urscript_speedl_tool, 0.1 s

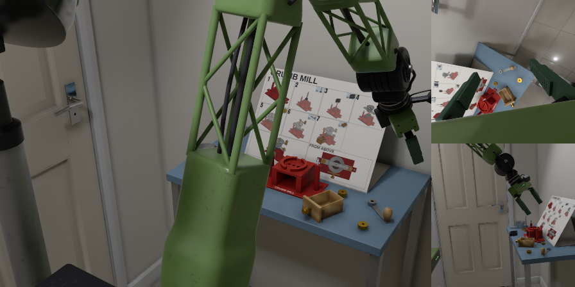R 425 562 1100, 42 84 35, 12 33 -94, 104. Base. Camera 832, -1 45 89, 100 3 0

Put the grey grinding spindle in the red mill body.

speedl(in_tool([0.000, 0.000, 0.000, 0.00, 0.00, 0.00]), a=5)
rq_move(0)
set_base([-0.214, 0.012, 0.20])
